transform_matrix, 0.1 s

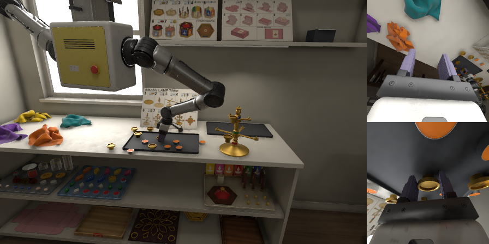R 269 -192 30, -6 25 -97, -97 -26 -1, 47. L 290 460 382, 0 0 -100, 60 -80 0, 52. Base. Camera -802 -692 570, 89 30 -35, 32 -95 1
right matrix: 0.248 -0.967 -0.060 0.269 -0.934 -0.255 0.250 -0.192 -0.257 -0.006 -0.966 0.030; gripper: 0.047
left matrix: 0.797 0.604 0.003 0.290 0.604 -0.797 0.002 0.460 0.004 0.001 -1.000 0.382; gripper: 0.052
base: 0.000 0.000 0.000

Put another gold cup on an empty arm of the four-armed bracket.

right matrix: 0.248 -0.967 -0.060 0.268 -0.934 -0.255 0.250 -0.196 -0.257 -0.006 -0.966 0.036; gripper: 0.041
